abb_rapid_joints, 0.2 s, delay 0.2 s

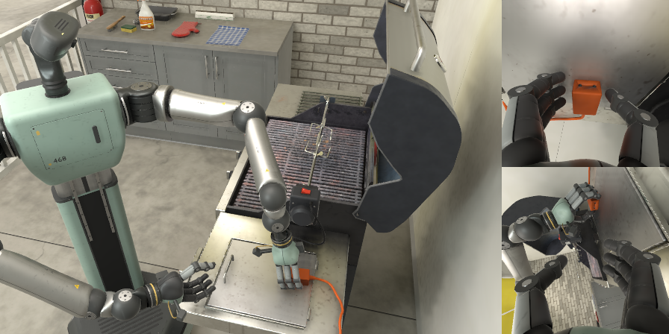R joints 80 12 -126 73 29 25 -89, 560 200 111, -1 99 -17, -8 -17 -98, 55, tips 0 -37 145, 23 36 146, 0 36 146, -23 36 146. L joints 93 48 -112 73 -67 -7 77, 633 446 31, 17 19 -97, -77 64 -1, 61, tips 0 40 145, 23 -38 146, 0 -38 146, -23 -39 146. Torso joints 789. Camera 1251 -64 1056, -68 40 -61, 51 86 -1
T_ROB_R: MoveAbsJ [80.1,11.9,-126.3,73.5,28.9,25.4,-89.3], vmax, fine, tool0;
T_ROB_R: g_MoveTo 55.0;
T_ROB_R: Set_thumb [0.0,-37.2,144.8];
T_ROB_R: Set_index [23.0,35.6,146.3];
T_ROB_R: Set_middle [0.0,35.6,146.3];
T_ROB_R: Set_ring [-23.0,35.6,146.3];
T_ROB_L: MoveAbsJ [92.7,47.9,-112.1,73.5,-67.1,-7.1,77.0], vmax, fine, tool0;
T_ROB_L: g_MoveTo 60.9;
T_ROB_L: Set_thumb [0.0,40.2,144.6];
T_ROB_L: Set_index [23.0,-37.8,145.9];
T_ROB_L: Set_middle [0.0,-38.4,146.5];
T_ROB_L: Set_ring [-23.0,-38.6,146.5];
Set_torso [789.1];

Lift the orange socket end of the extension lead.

T_ROB_R: MoveAbsJ [80.1,11.8,-126.3,73.5,28.9,25.4,-89.3], vmax, fine, tool0;
T_ROB_R: g_MoveTo 55.9;
T_ROB_R: Set_thumb [0.0,-37.3,144.9];
T_ROB_R: Set_index [23.0,35.9,146.4];
T_ROB_R: Set_middle [0.0,35.9,146.4];
T_ROB_R: Set_ring [-23.0,35.9,146.4];
T_ROB_L: MoveAbsJ [92.5,47.6,-112.3,73.1,-67.2,-7.3,77.0], vmax, fine, tool0;
T_ROB_L: g_MoveTo 36.2;
T_ROB_L: Set_thumb [0.0,26.5,144.6];
T_ROB_L: Set_index [23.0,-25.3,146.2];
T_ROB_L: Set_middle [0.0,-25.3,146.5];
T_ROB_L: Set_ring [-23.0,-25.5,146.5];
